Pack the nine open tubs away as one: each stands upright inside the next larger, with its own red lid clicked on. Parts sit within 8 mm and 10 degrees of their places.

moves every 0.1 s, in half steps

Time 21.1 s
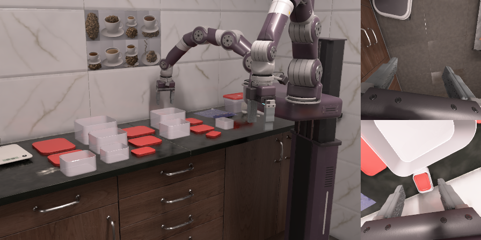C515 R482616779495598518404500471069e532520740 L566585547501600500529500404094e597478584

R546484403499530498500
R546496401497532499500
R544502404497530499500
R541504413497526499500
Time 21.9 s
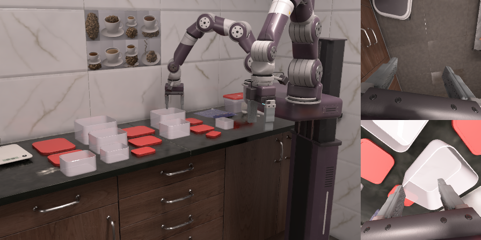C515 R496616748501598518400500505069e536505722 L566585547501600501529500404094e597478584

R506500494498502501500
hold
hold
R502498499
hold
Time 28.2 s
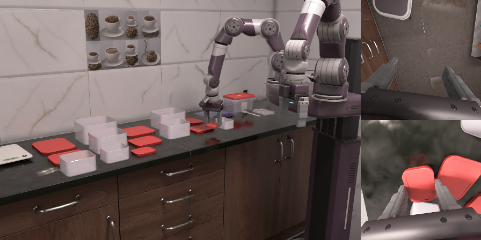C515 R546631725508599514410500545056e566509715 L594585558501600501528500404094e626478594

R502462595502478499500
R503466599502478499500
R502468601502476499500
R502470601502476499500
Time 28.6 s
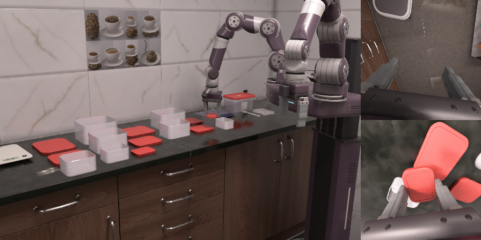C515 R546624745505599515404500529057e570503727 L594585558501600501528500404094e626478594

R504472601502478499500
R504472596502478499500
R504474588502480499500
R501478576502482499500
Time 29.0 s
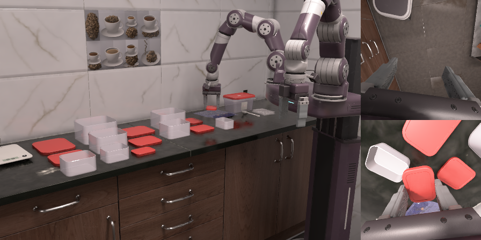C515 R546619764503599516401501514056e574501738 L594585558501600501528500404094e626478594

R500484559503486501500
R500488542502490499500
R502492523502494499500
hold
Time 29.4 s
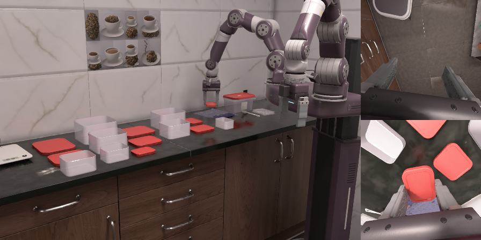C515 R546616774502599517400501506056e575500743 L594585558501600501528500404094e626478594

hold
hold
hold
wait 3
B502501500
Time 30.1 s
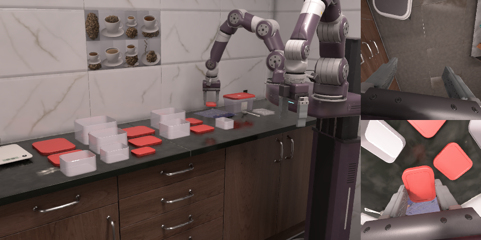C515 R546616774501599517400501505056e575500743 L594585558501600501528500404094e626478594

B510503500
R501498497 B521505500
B533508500
B543511500
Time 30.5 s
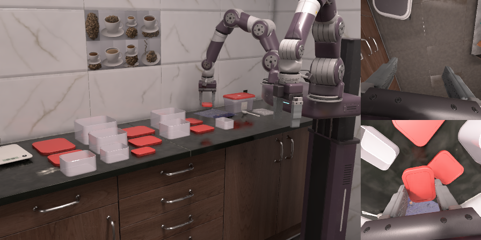C515 R538616769501599517400500505056e568500739 L586585553500600500528500404094e619478590

B551513501
B558514501
B562516500
B565517500
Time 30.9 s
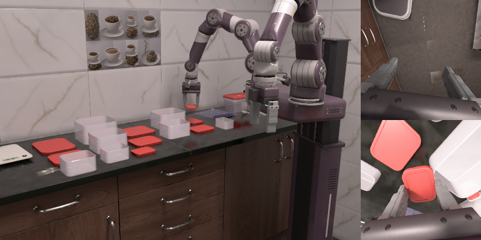C515 R515616755501599517400500505056e547500726 L564585540501600500528500404094e598478578

B566517500
B565516501
B561515501
B555514500
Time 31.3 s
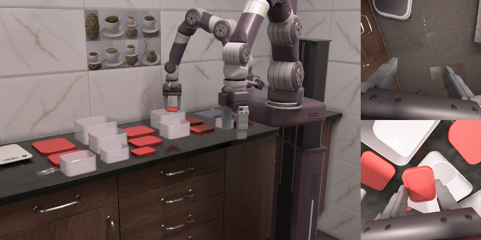C515 R490616741502599517400501505056e523500712 L539586525501600501529500404094e574478564

B548512500
B539510500
B528507500
B517504500
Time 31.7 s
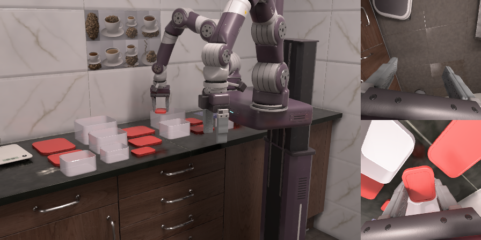C515 R477616733502599517400501505056e509500703 L526585517501600501529500404094e560478555

hold
hold
hold
hold
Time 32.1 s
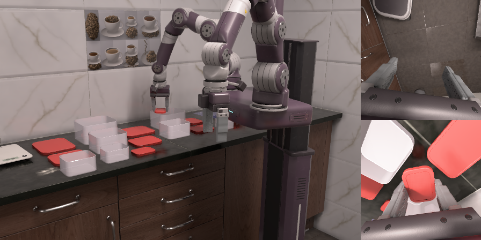C515 R478616733501599517400500505056e507500702 L527585518501600500529500404094e558478554

hold
hold
hold
hold
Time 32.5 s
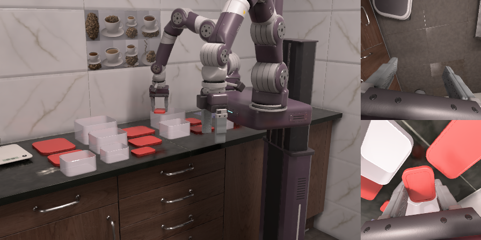C515 R477616733501599517400501505056e507500702 L526585517501600501529500404094e558478554

R504496518500496500500
R503496537500492500500
R501494557500488500500
R500492572501484502500
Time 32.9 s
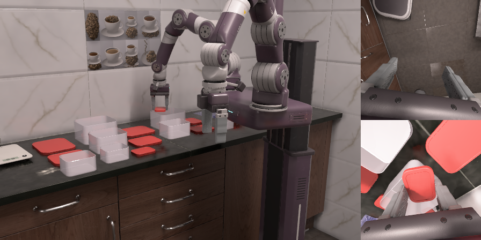C515 R477615742500599516400501498056e507501706 L526585517501600501529500404094e558478554

R501492587503480501500
R502492595502478499500
R501490599502476499500
R502490601503476501500
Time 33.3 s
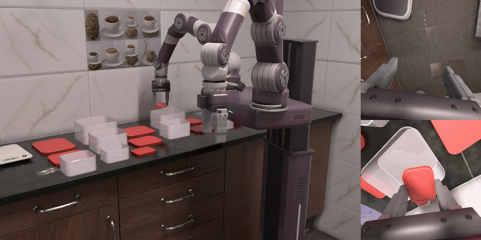C515 R477614762497599516402500482056e510506716 L526585517501600501529500404094e558478554

R503494603503476501500
R502502601503478501500
R501514599503478501500
R501524593502478499500
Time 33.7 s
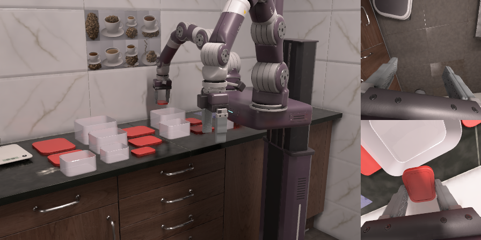C515 R476615780494599516405500468056e512516727 L526585518501600501529500404094e558478554

R503538573502484499500
R501548551503490501500
R501546527503494501500
R501536510503496501500
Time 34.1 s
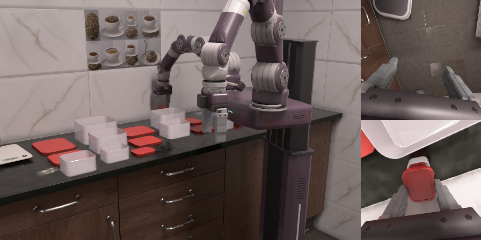C515 R476626793493599515409500459056e512530734 L526585518501600501529500404094e558478554

R501520502
hold
hold
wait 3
R501496497
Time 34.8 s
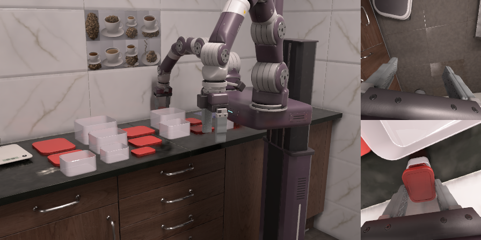C515 R476628793493598516409500458056e512533735 L526585518501600500529500404094e558478554

hold
hold
hold
R501512497
R501524497
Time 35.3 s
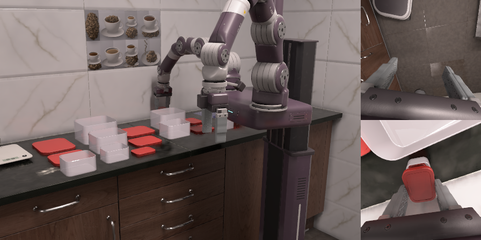C515 R476628793493598516409500458056e512533735 L526585518501600501529500404094e558478554

R501526497
R502518499
R502516499
R503520497
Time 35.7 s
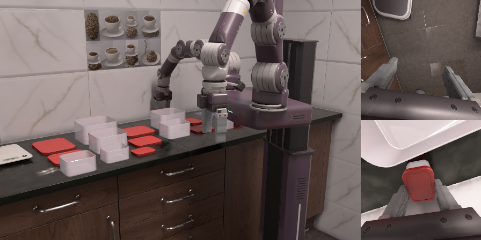C515 R476633793493599516409500458056e511537735 L526585518501600501529500404094e558478554

R501524497
R502522499
R502524499
hold
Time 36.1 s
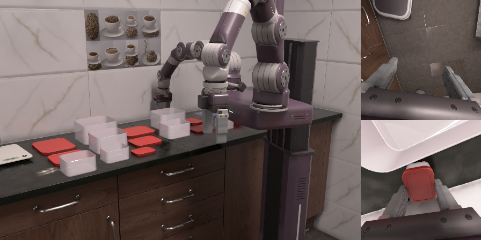C515 R476635793493598516409500458056e511540736 L527585517501600501529501404094e558478554

hold
hold
R501502497
R501478497
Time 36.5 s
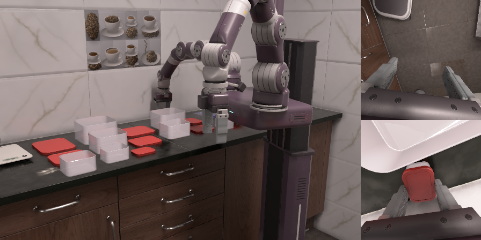C515 R476635792493598516409500458056e511539736 L526585517501600501529500404094e558478554

R502446499
R504412499500502500500
R510394492500506500500
R518392490500512500500
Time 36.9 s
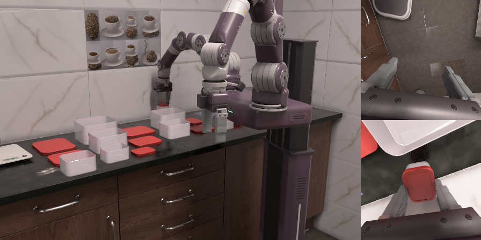C515 R477617792493598517408500461056e512526733 L526585517501600501529500404094e558478554

R530416487499524498500
R538448482497534499500
R542474481497540499500
R542488481500540500500
